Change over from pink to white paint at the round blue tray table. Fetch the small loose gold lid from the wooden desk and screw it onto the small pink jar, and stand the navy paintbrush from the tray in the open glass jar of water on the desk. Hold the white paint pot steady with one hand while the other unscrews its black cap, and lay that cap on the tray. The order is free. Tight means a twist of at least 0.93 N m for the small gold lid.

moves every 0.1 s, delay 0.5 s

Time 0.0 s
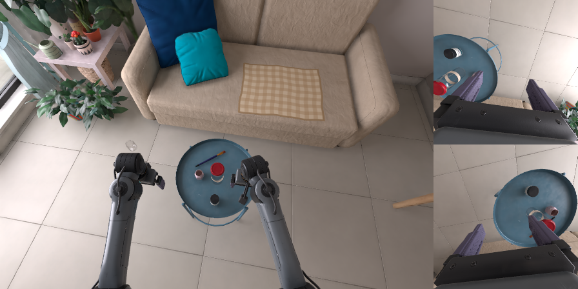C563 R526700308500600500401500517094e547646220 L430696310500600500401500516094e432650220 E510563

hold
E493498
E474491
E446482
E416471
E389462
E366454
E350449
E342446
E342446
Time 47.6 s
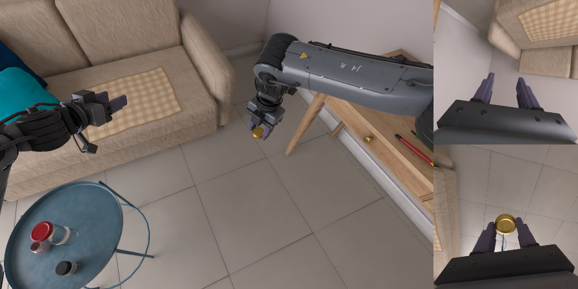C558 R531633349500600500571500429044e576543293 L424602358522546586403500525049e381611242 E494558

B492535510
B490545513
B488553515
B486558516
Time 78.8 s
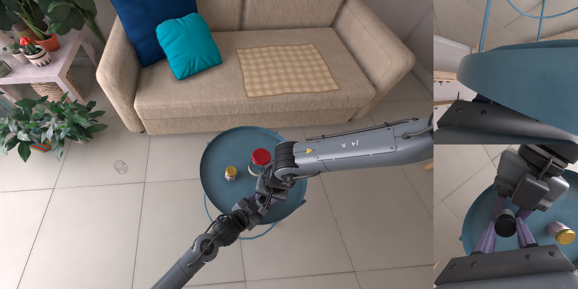C558 R541678308500600500404500530042e587553292 L543689309570542557437500578044e439649217 E494558

hold
hold
R500500500500502500500
R500500500500512500500e506508499
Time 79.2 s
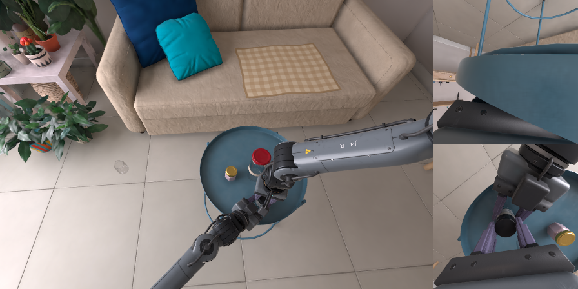C558 R540679308500600500404500529048e587553292 L542690309570542557437500577044e439649217 E494558

R499500500500523500500e518520496
R500501500500536500500e520526495
R501500499500547500500e520527493 Le498499502
R500500500500551500500
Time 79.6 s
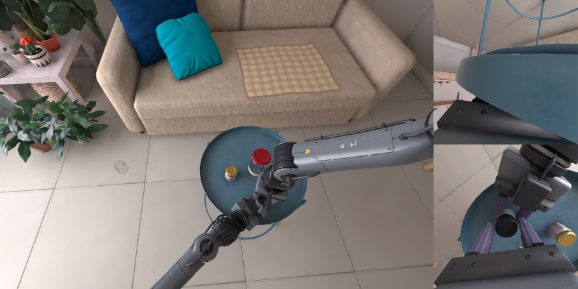C558 R541679308500600500404500529054e587554292 L542690309570542557437500577044e439649217 E494558

R500501500500548500500
R500500501500529500500
R500500500500509500500
R500500500500501500500
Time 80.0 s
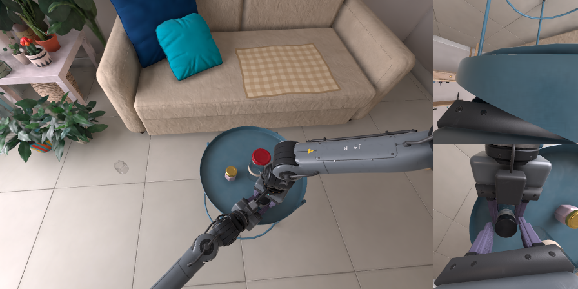C558 R540680308500600500426500567054e593561291 L542690309570542557437500577044e439649217 E494558

R500500500500500500460
R500500500500500500460
R500500500500500500460
hold
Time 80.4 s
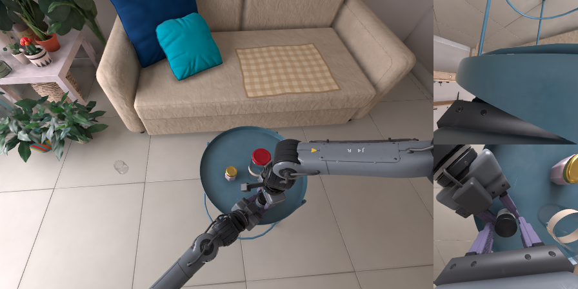C558 R541680308500600500473500596054e598567289 L542690309570542557437500577044e438649218 E494558

R500500500500500500460
R500500500500500500490
R500500500500500500490
R500500500500500500490
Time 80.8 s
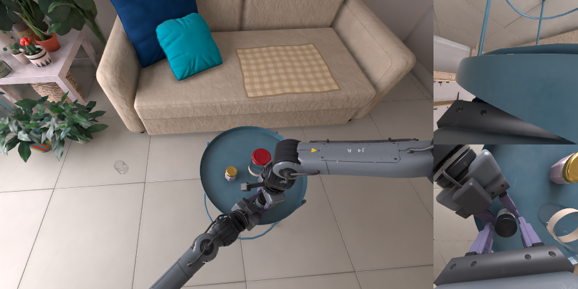C558 R541680308500600500473500596047e598567289 L542690309570542557437500577044e438649218 E494558

hold
hold
hold
hold
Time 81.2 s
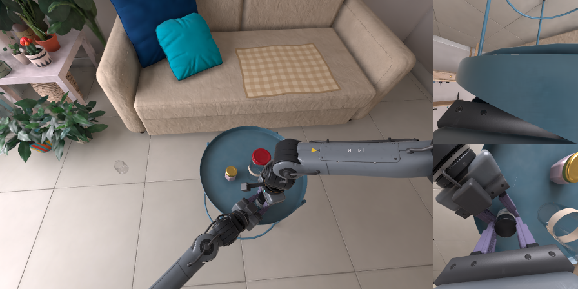C558 R541680308500600500473500596043e598567289 L542690309570542557437500577044e438649218 E494558

R500500500500488500500
R500500500500476500500
R500499500500464500500
R500499500500456500500
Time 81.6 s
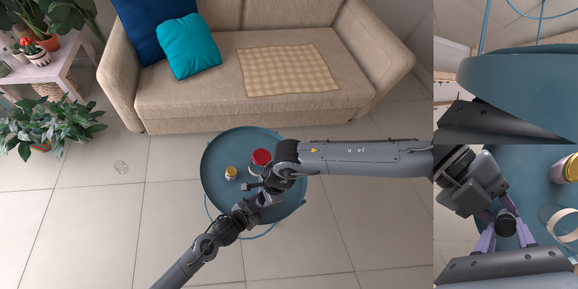C558 R541680308500600500473500596043e598567289 L542690309570542557437500577044e438649218 E494558

R500499500500463500500
R500500499500475500500
R500500500500481500500
R500500500500482500500e494493502
